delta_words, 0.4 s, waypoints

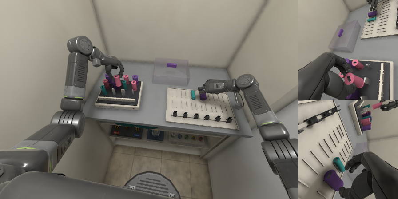R 346 561 507, 7 84 54, -99 0 13, 44, tips 15 17 124, 24 76 126, 6 76 125, -10 40 66, -22 39 59. L -175 445 515, 1 100 0, -81 0 -58, 23, tips 15 -27 124, 24 -65 125, 5 -66 125, -10 -43 56, -22 -41 51. Base. Head 9 51. Camera 642, 0 78 62, 100 0 0

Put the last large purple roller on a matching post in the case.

R right 0 open 1t500499500i500501500m501501500r500500500l500500500 L left 45 down 22 away 6 tipaway 0 close 14t502474491i498513496m500512496r500500500l501502502 B500500500 E499500
